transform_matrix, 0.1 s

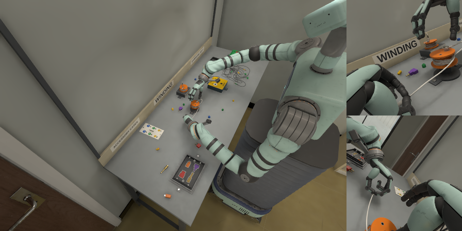R 496 3 100, -7 42 -91, 31 87 38, 60, tips 13 3 105, 18 75 106, 3 76 106. L 468 122 28, 14 -53 -84, -95 17 -26, 0, tips 15 -32 90, 16 -44 91, 6 -37 57. Base. Camera 163 737 906, 36 -52 -77, -85 -53 -3
right matrix: -0.947 0.313 -0.071 0.496 0.257 0.872 0.418 0.003 0.193 0.377 -0.906 0.100; gripper: 0.060; thumb: 0.013 0.003 0.105; index: 0.018 0.075 0.106; middle: 0.003 0.076 0.106
left matrix: -0.280 -0.950 0.136 0.468 -0.833 0.169 -0.527 0.122 0.478 -0.261 -0.839 0.028; gripper: 0.000; thumb: 0.015 -0.032 0.090; index: 0.016 -0.044 0.091; middle: 0.006 -0.037 0.057
base: 0.000 0.000 0.000

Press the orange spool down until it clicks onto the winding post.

right matrix: -0.947 0.312 -0.071 0.496 0.256 0.872 0.417 0.003 0.193 0.377 -0.906 0.100; gripper: 0.054; thumb: 0.045 0.027 0.100; index: 0.019 0.093 0.101; middle: 0.003 0.088 0.106
left matrix: -0.280 -0.950 0.136 0.467 -0.833 0.169 -0.527 0.122 0.478 -0.261 -0.839 0.028; thumb: 0.015 -0.033 0.089; index: 0.017 -0.041 0.089; middle: 0.005 -0.037 0.056
